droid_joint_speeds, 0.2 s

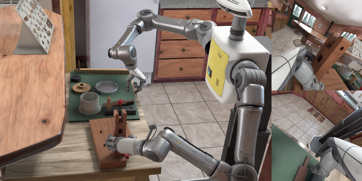R joints 66 64 -75 107 -82 86 53, 471 -238 109, 32 3 -95, -95 -1 -32, 17, tips 15 27 134, 17 74 135, 7 47 80, -11 44 71. L joints 9 41 -13 119 66 -42 54, 598 189 137, 5 -90 -42, -100 -5 -1, 72, tips 11 -7 134, 25 -95 135, 6 -95 135, -12 -96 131. Torso joints 798. Base. Camera 812 1472 1163, -18 -84 -52, -98 18 5

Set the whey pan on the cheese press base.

[-0.06, 0.35, 0.00, -0.27, 0.05, 0.19, -0.78, 0.84, 0.000, 0.000, 0.000, 0.000, 0.000, 0.000, 0.000, 0.000, 0.000, 0.000, 0.000, 0.000, 0.00, 0.00, 0.00, -0.01, 0.00, 0.00, -0.01, 0.31, 0.000, 0.000, 0.000, 0.000, 0.000, 0.000, 0.000, 0.000, 0.000, 0.000, 0.000, 0.000, 0.004, 0.000, 0.000, 0.00]
